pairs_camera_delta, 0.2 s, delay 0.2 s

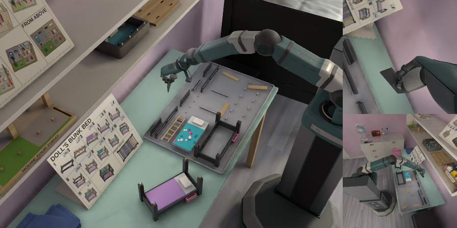R -8 -162 1893, 4 45 89, -98 -15 12, 0, tips 15 40 124, 24 54 125, 6 54 125. Base. Camera 1508, -1 -66 -75

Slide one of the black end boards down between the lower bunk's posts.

position x=-47 y=+69 z=-60 rotation rx=-0.1 ry=-5.4 rz=-5.3 grip=+1 thumb thumb_x=+3 thumb_y=+19 thumb_z=-8 index index_x=-3 index_y=-10 index_z=-4 middle middle_x=-1 middle_y=-9 middle_z=-4 | base forward=+0 left=+0 turn_left=+0.0
